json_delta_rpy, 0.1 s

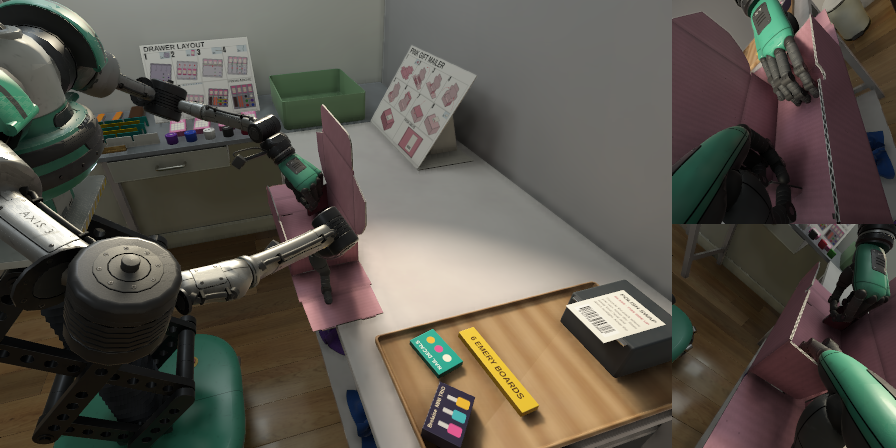R 475 -128 776, 2 2 -100, -1 100 2, 96, tips 17 -38 105, 22 130 107, 5 132 106, -12 131 105, -31 124 85. L 503 83 808, 22 5 -97, -44 89 -6, 0, tips 16 -36 106, 20 -50 108, 7 -45 62, -10 -43 56, -22 -42 50. Base. Camera 364 -720 1346, 20 78 -59, 96 -27 -3

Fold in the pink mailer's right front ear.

{"right": {"middle": {"middle_x": -0.3, "middle_y": -1.3, "middle_z": 1.5}}, "left": {"position": {"x": -1.6, "y": 4.4, "z": -0.3}, "rotation": {"roll": 0.1, "pitch": -0.1, "yaw": -4.2}}}
